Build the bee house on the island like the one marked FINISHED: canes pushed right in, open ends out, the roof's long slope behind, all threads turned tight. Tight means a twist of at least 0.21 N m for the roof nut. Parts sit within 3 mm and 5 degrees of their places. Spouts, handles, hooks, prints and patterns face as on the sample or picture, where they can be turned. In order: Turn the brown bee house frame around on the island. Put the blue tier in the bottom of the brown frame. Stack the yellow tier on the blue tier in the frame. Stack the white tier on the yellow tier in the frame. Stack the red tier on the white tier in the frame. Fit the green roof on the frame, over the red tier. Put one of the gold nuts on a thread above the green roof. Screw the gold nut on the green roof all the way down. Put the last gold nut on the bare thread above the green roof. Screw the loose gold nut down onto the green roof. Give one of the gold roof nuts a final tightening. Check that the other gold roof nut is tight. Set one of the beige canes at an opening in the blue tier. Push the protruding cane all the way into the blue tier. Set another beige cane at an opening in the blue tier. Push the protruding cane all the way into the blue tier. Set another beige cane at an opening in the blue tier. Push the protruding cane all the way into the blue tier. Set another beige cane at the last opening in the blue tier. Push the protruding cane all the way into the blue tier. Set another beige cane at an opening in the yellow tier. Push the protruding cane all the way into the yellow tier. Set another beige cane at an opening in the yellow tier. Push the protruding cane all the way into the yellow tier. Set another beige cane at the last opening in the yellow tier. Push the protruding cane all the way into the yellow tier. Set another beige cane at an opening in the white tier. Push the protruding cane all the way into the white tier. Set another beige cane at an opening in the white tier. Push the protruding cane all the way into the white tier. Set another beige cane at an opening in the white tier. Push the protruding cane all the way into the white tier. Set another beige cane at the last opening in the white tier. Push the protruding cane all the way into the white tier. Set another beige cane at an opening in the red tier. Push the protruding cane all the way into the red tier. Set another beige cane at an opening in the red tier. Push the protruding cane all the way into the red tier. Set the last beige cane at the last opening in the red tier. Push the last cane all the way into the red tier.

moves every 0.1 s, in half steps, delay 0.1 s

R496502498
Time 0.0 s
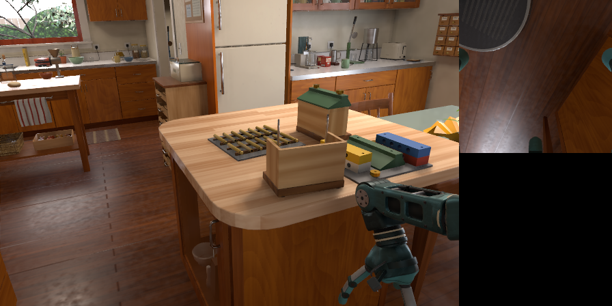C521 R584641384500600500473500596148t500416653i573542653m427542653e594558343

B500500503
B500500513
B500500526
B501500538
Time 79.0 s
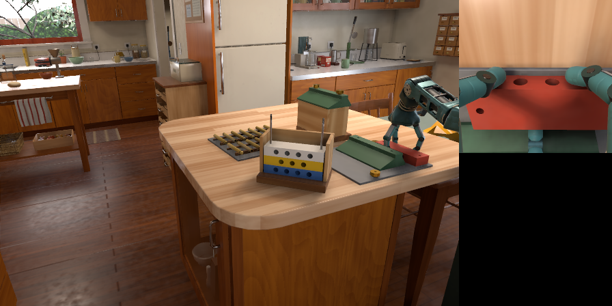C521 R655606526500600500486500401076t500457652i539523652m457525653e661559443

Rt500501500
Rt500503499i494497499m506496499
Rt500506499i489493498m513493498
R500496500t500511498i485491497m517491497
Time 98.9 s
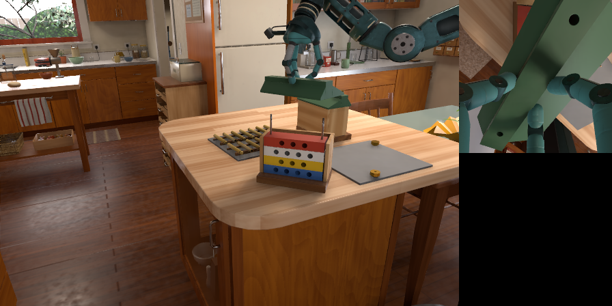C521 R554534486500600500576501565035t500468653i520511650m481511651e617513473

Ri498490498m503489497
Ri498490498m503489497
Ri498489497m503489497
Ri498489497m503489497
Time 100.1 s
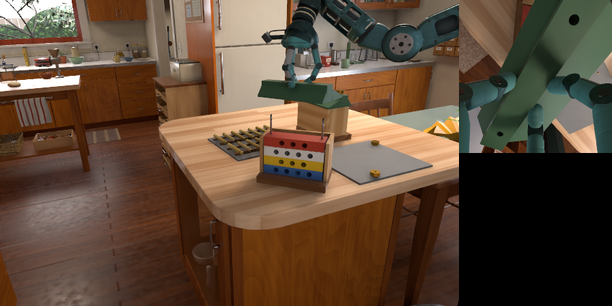C521 R553539485500600500562500578035t500468653i520511650m481511651e616512474

R500542494500456500500i498490498m503489497
R500532496500468500500i498490498m503489497
R502520498500482500500i498489497m503489497
R502508498i498489497m503489497
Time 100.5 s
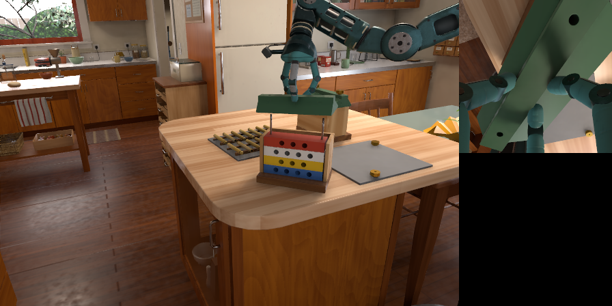C521 R553547484501600500541500591035t500468653i520512651m481511651e616511473

R502502500i498489497m503489497
Ri498489497m503489497
Ri498489497m503489497
Ri498489497m503489497
R504500500i498490497m503489497
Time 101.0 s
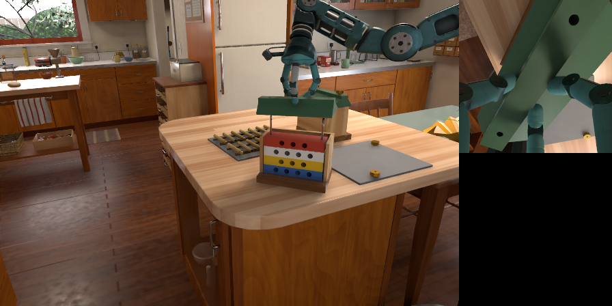C521 R553547484501600500541500591035t500468653i520511651m481511651e616512473

R508506500504498502500i498490497m503489497
R510512500506498504500i498490497m504489497
R506518498i498490497m504489497
R502516498i498490498m504489497
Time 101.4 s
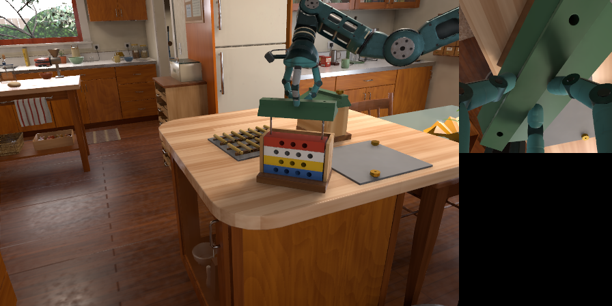C521 R554550485499600502540498592035t500468653i520511650m481511651e618516472

Ri498490498m504489497
Ri498490498m504489497
Ri498489497m504489496
Ri498489497m504489496
Ri498489497m504489496
Ri498489497m503489497
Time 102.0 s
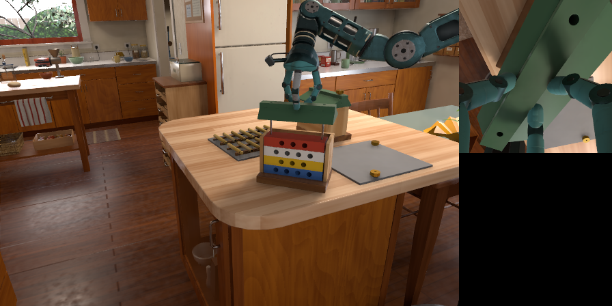C521 R554551484499600502540498592035t500468653i520511651m481511651e618516472

Ri498489497m503489497
Ri498489497m503489497
Ri498490497m503489497
Ri498490497m503489497
Ri498490497m503489497
Ri498490498m503489497
R502510500i498490498m503489497
R502528500i498490498m503489497
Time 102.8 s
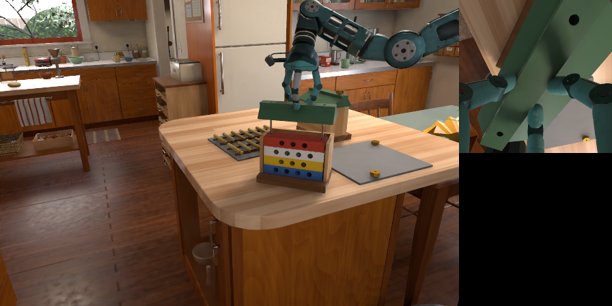C521 R554551485499600502540498592035t500468653i520512651m481511651e618516472

R502546500i498489497m503489497
R500556500i498489497m503489497
R500550498i498489497m503489497
R502534498i498489497m503489497
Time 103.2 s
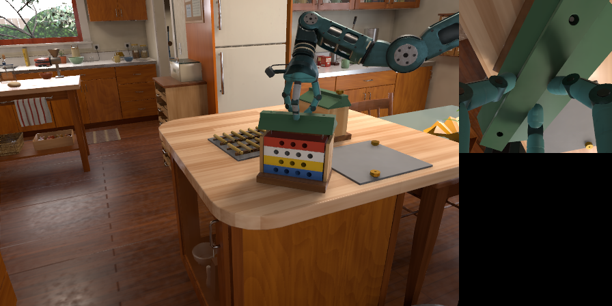C521 R554562485499600502540498592035t500468653i520511651m481511651e620520471

R502516500i498489497m504489497
Ri498489497m504489497
Ri498490498m504489497
Ri498490497m503489496
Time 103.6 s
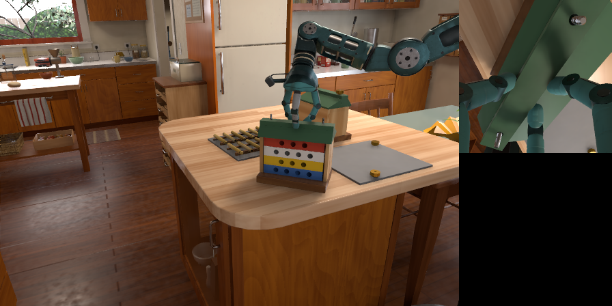C521 R555565485499600502540498592035t500468653i520511651m481511651e621521471

R500502500t500515494i498492498m503491497
R500500498t500507498i499496499m501496499
R500498498t500499500i501500500m500500501
Rt500499500m499501500
Rt500499500i502501500m498501500
Rt500499500i502501500m497501500
Rt500497499i505503500m495503500
Rt500495499i510506501m489506500
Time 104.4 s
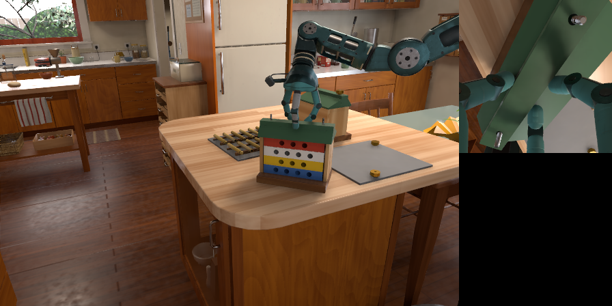C521 R555565484499600502540498592042t500464653i522513651m478513652e621521471

Rt500496500i510506502m491505501
Rt500499500i506504501
R500496500i504502501m496502501
R500494500
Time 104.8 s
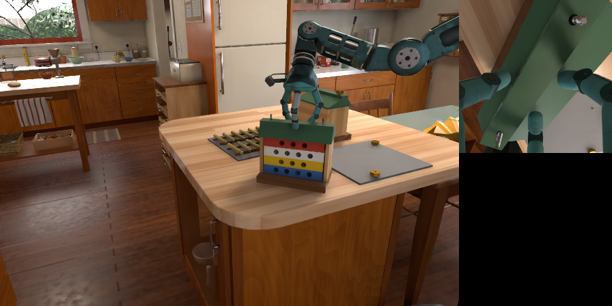C521 R555565484499600502540498592058t500461652i531518652m469518652e620520471

R500488500
R502486500
R500488500
R500494500
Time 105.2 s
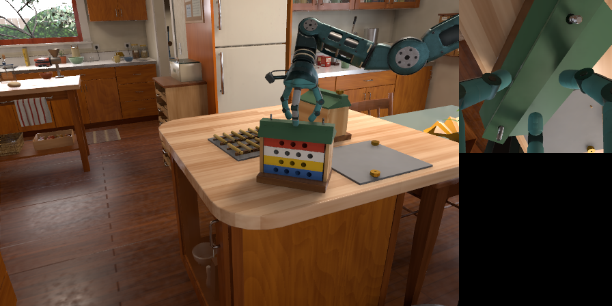C521 R555562484499600503540498592059t500462652i532519652m468519653e620520471

R500494500
R500494500
R500488500
R500484500
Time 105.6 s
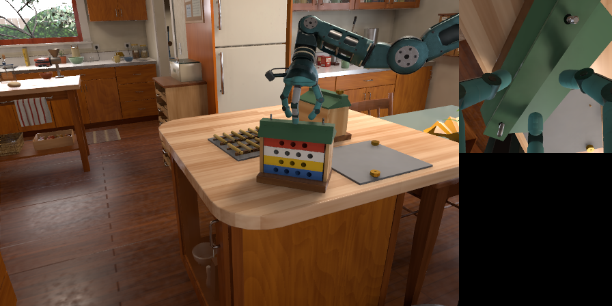C521 R555561484499600503540498592059t500462652i532519652m468519653e620519471

R500480500
R500480502500498500500
R496472512502490504500
R490466524504478508500
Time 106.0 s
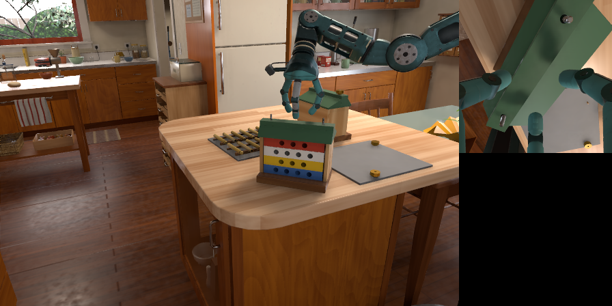C521 R554556486497600503537498593059t500462652i532519652m468519653e619517472

R484478542508462512500
R479496554512448516500
R479510558516440520500
R483520558520436522500
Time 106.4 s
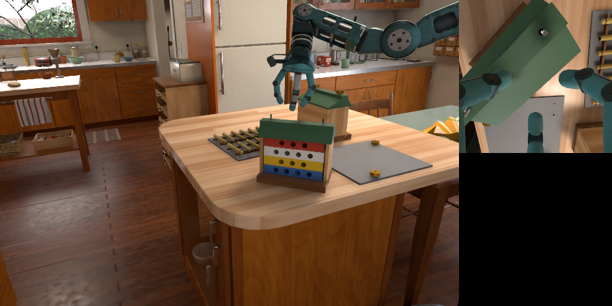C521 R550554496484598508503492600059t500462652i532519652m468519653e616508478

R489526552524436520500
R496530546528436516500
R502530540530434512500
R506532538530434510500
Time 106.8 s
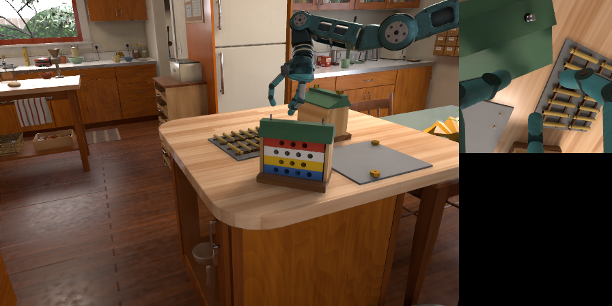C521 R548560507466593514458472586059t500462652i532519652m468519653e617506480

R514532536530434504500
R520532534530434498500
R526530530528434492500
R530526528526434488500
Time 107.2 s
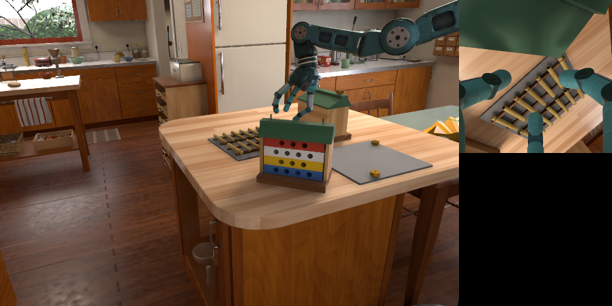C521 R552567515459590515424457549059t500462652i532519652m468519653e619509480

R534524524526434486500
R540526518524434484500
R548526511522434482500
R554524503520434480500
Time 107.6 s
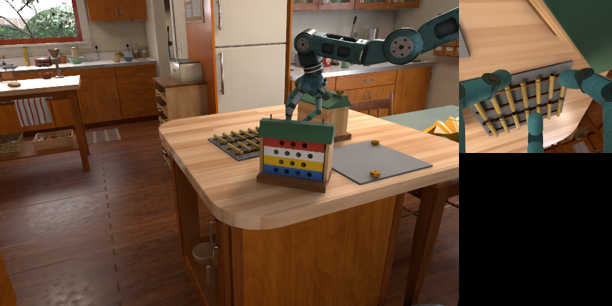C521 R561573519463592511407463498059t500462652i532519652m468519653e622518478

R562526491518434480500
R570528479516434480500
R582530465514432478500
R593528451512432478500
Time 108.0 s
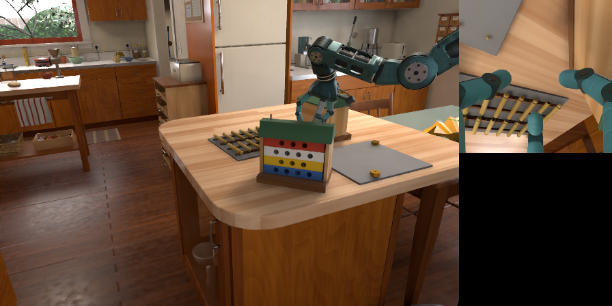C521 R577579515473596506417479449059t500462652i532519652m468519653e633535470

R599528439510436478500
R601530433508440480500
R597530427506442480500
R593532423502444482500
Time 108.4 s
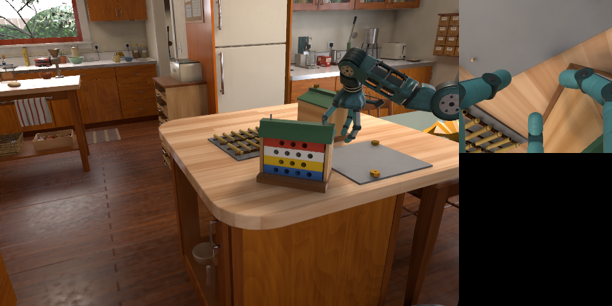C521 R599585501486599503447495416059t500462652i532519652m468519653e652551456

R583538419500446482500
R571544419500448482500
R549548435500460486500
R526548458500474490500
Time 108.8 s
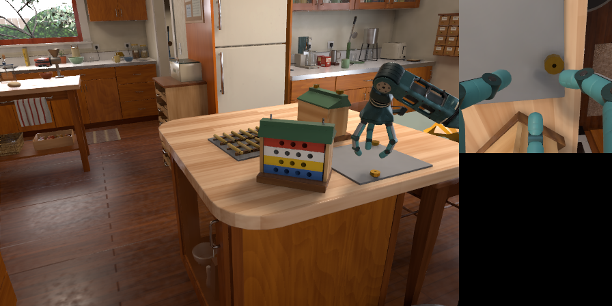C521 R614595484497600501481500402059t500462652i532519652m468519653e671558445

R510538480500488494500
R502526492
R500512500
R500504500
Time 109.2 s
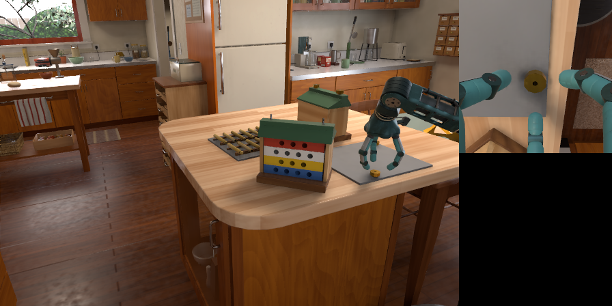C521 R616600482500600501486501401059t500462652i532519652m468519653e674559444

hold
hold
R500510500498500500500t500502500i498499500m503498500
R498522500t500508500i493496500m508496500
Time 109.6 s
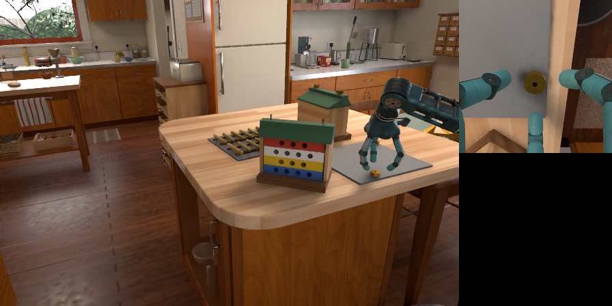C521 R616601481500600500486500401059t500462652i532519652m468519653e674559444

R498528502t500512500i490494500m511494500
R500528500t500512500i490494500m511494500
R500520500t500511500i490494500m506496500
R500512500t500505500i496497500m505497500
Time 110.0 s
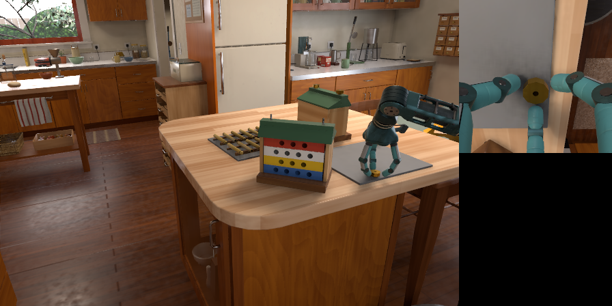C521 R616607482500600499486500401033t500475652i522513653m479512653e675559443

R500504500t500504500i496498500m504498500
Rt500505498i493496497m509495497
Rt500512495i484491492m517490491
R500500500m515491492
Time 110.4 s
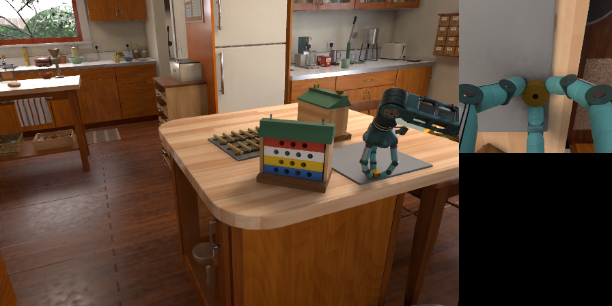C521 R616608482500600500486500401025t500479652i518510652m483510652e675559443

Rt500509496i488493494m512493493
Ri490494495m511494495
Rt500508497
Ri491494495m510494495
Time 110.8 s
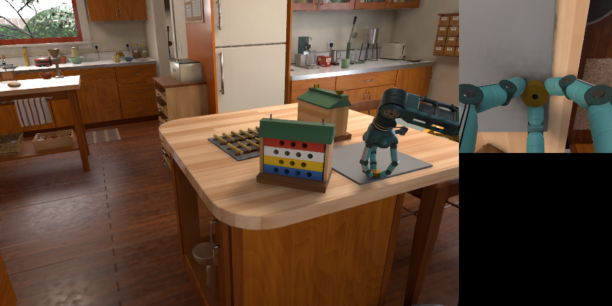C521 R616608481500600500486500401024t500479652i517510652m483510652e675559443

hold
Rm510494495
Rt500507497i491495496m509494495
R500496500
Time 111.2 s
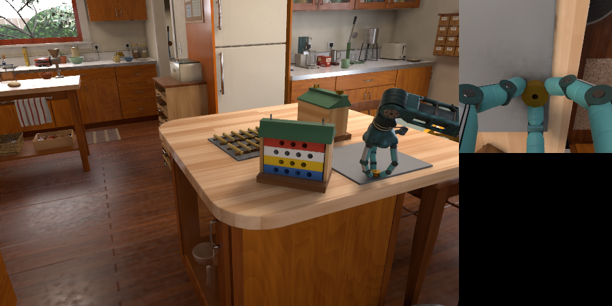C521 R616608482500600500486500401024t500479652i517510652m483510652e675559443

R500492500
R500484500
R500480500
R500480500
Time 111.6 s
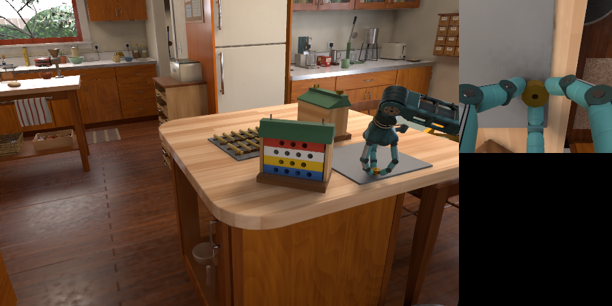C521 R616605482500600500486500401024t500479652i517510652m483510652e675559443

R500480500500498500500t500509496i489493495m511493495
R498468502t500511495i488492493m513492493
R494452504t500512494i486491492m514491492
R478434514t500512495i486491493m514491493
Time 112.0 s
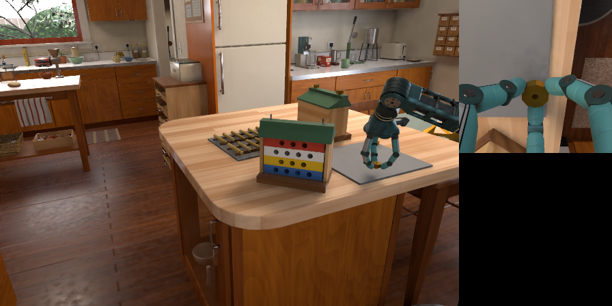C521 R615598482500600500487500401024t500480652i517510651m483510652e673559444

R462420526500498500500i486491493m515490492
R444410537500496500500t500513494i485490492m516490491
R430408545500494500500i485490492m516490491
R421412551500494500500t500512494i486490492m515490492
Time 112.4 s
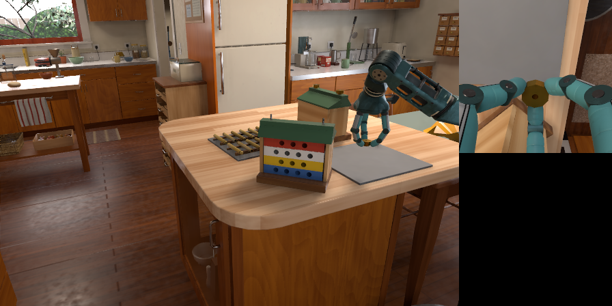C521 R604579489499600500489500401023t500480652i517510652m483510652e656554451

R415416551500494500500i486491492m515490492
R413420549500492500500
R413420549500492500500i486490492m515490492
R415424549500494500500t500513494i485490491m516490491
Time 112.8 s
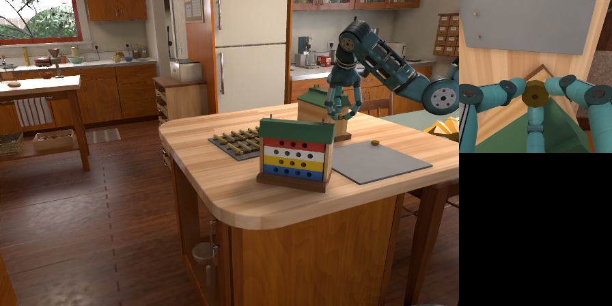C521 R585561500500600499495499400023t500480651i517510651m483510652e635540461

R422430543502494502500i484490491m516489491
R444446531502494502500i484489491m516489491
R466466520i484489491m516489491
R484484510i485489491m516489491
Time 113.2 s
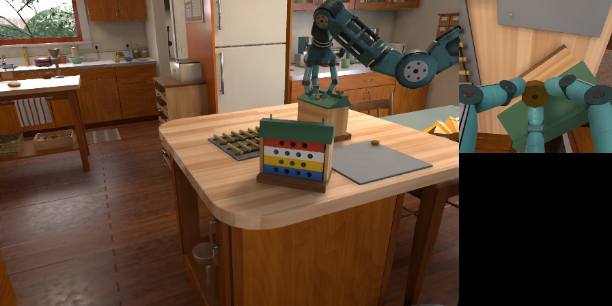C521 R572550508500600500499500400023t500480651i517510651m483510652e623526467

Ri485489491m516489491
Ri485489491m516489491
Ri485489491m516489491
Ri485489492m516489491
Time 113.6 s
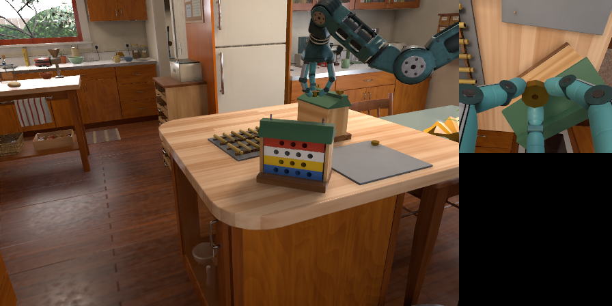C521 R571549508500600500498500400023t500480651i517510651m483510652e623525468

Ri485489492m516489491
Ri485489491m516489491
R500500498i485489491m516489491
Ri485489491m515489491
R500500500i485489491m515489491
Ri485489491m515489491
Ri485489491m515489491
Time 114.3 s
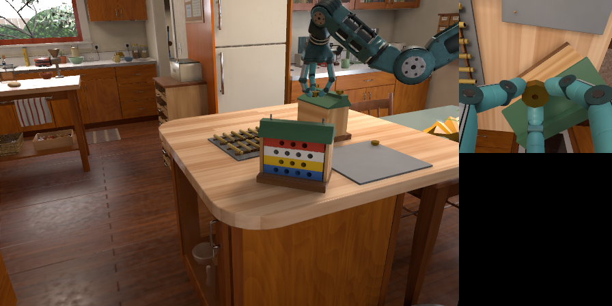C521 R571549508500600500498500400023t500480651i517510651m483510652e623526468

Ri485489491m515489491 B504500500
Ri485489492m515489492 B515500500
Ri485489492m515489492 B530500500
Ri485489491m515489491 B544500500
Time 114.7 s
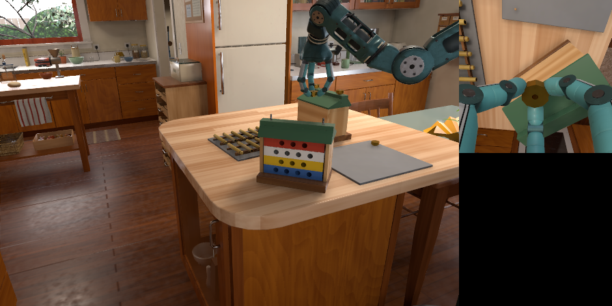C521 R567548507499600500498500400023t500480651i517510652m483510652e617526465

Ri485489491m515489491 B552500500
Ri486489491m515489491 B555500500
Ri486489492m514489492 B552500500
Rt500511496i489491494m512491494 B543500500
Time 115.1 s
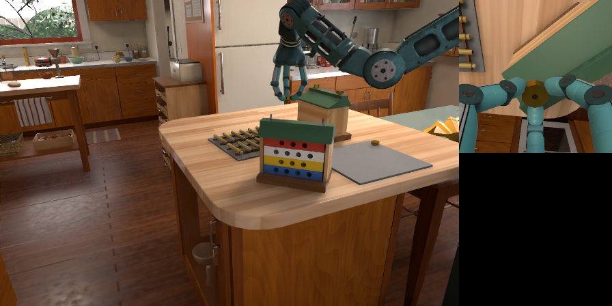C521 R543550497500600500499500400023t500480651i517510651m483510652e596526457

Rt500509496i491492495m509492495 B529500500
Ri491492495m510492495 B514500500
Rt500511495i490491494m511491494
Ri488490493m513490493
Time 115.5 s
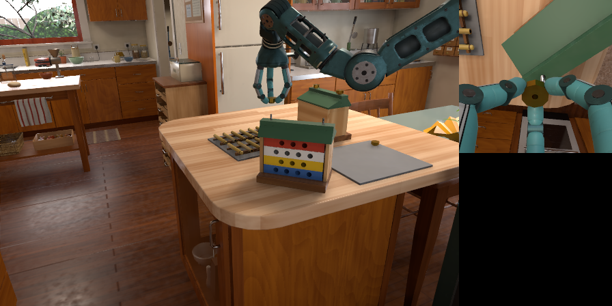C521 R536549494500600500499500400024t500480652i517510652m483510652e588526454

Rt500512495i487490493m513490493
Ri488490493m513490493
Ri488490493m513490493
Ri488490493m512490493
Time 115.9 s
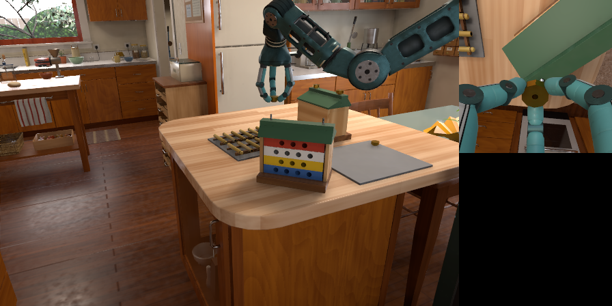C521 R537549494500600500498500400024t500480652i517510652m483510652e588526454

Rt500511495i489490494m512490493
Ri489490494m512490493
Ri489490494m512490493
Ri489490493m512490493
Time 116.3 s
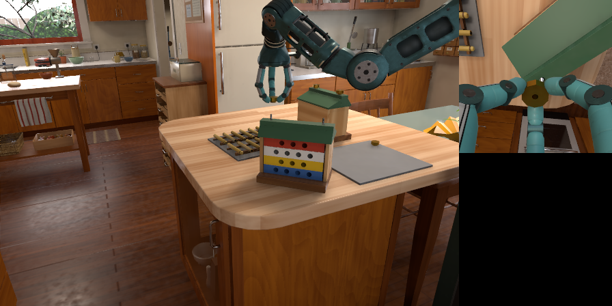C521 R537549494500600500499500400024t500480652i517510652m483510652e588526454

R498502498500494500500i489490493m512490493
R498504496500486500500i489490493m512490493
R498506494500472500500i489490494m512490493
R498508494500456500500i488490494m512490493
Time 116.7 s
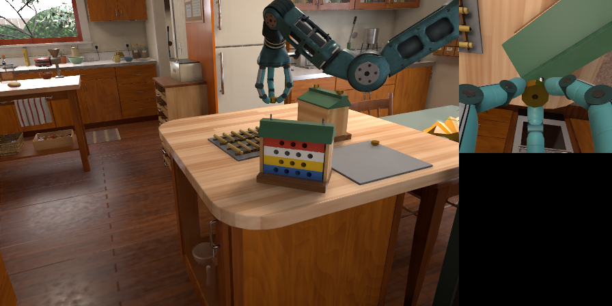C521 R536550494500600500510500400024t500480652i517510651m483510652e590527453

R498508492500446500500t500512495i488490494m512489493
R498510490500440500500i488490493m512489493
R496512490500440500500t500511495i489490493m512490493
R494514490500442500500i489490493m511490493
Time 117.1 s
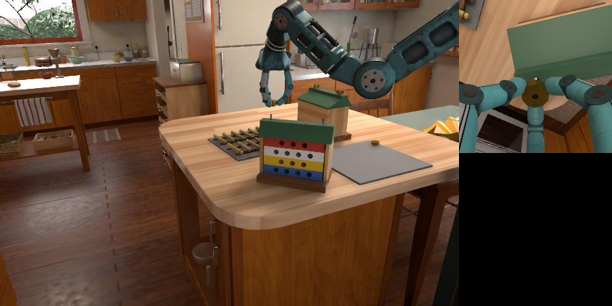C521 R536552492501600500551500414024t500480652i517510652m483510652e594532453

R496512492500452502500t500510495i490490494m511490494
R498510494500466502500t500511495i490490494m511490494
R500506496500480502500t500510496i491491495m510491495
R500506498t500508496i493493496m507493496
